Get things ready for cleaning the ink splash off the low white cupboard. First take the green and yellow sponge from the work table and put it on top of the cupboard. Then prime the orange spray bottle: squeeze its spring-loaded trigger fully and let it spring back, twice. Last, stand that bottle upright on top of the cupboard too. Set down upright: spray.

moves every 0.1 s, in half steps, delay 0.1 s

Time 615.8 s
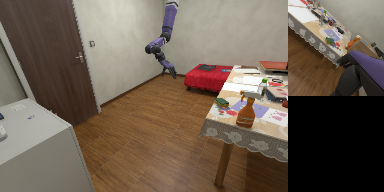C526 R547590528500600500581500442093t515490622i521603619m504605623r487605619l472601598e547519601

hold
R510494489497496503500
R522486474493490506500
R540474457490484509500
R554466445486480510500
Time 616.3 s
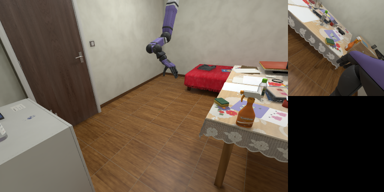C526 R549589526498600498583500444093t515490622i521603619m504605623r487605619l472601598e548519600

R569458439480478511500
R579454438478476512500
R588452442478474510500
R591450446480474509500
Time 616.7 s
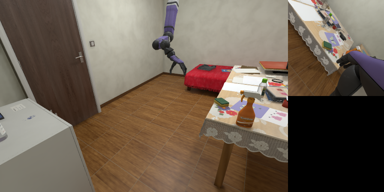C526 R564580512491598484591502459093t515490622i521603619m504605623r487605619l472601598e553519596

R593448453479476507500
R595448461479476505500
R597448469478476504500
R598448473478478504500
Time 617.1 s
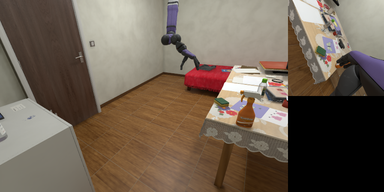C526 R582569503490594468597502475093t515490622i521603619m504605623r487605619l472601598e559519593

R600446479478478504500
R599446485480478503500
R601446491480478501500
R600446497479480499500
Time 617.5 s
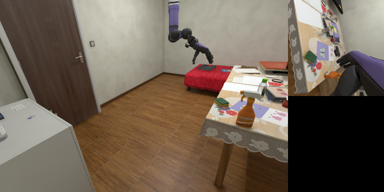C526 R603558498494589454599502490093t515490622i521603619m504605623r487605619l472601598e565519591

R600446505481480499500
R599444508481478499500
R598444512481478499500
R593446517483480496500
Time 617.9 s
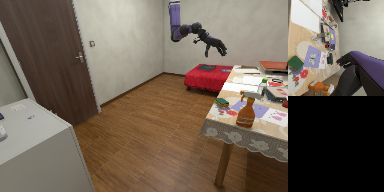C526 R620548498500582443600501503093t515490622i521603619m504605623r487605619l472602598e571518590

R583452518484484496500
R568460516487486497500
R545474513491490498500
R520488507
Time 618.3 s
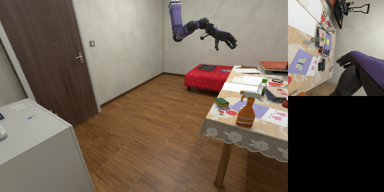C526 R639538502510575435599501515093t515490622i521603619m504605623r487605619l472602598e576518590

hold
R500500500
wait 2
R500504500
R500512500e500512502
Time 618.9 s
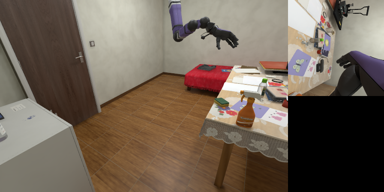C526 R640537502511575434599500516093t515490622i521603619m504605623r487605619l472602598e576518590

R500522500e500522500
R500528500e500532500
R500534500e500538500
R500542500e500544502
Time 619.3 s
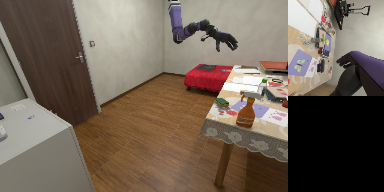C526 R640541502511574434599500516093t515490622i521603619m504605623r487605619l472602598e576522590

R500550500e499548504
R500556500e500548506
R500554500e500548506
R500548500e499546504
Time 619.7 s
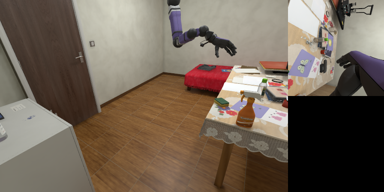C526 R640552502511575434599500516093t515490622i521603619m504605623r487605619l472602598e576531591

R500542500e500544502
R500544500e500544502
R500542500e500544500
R500544500e500544500
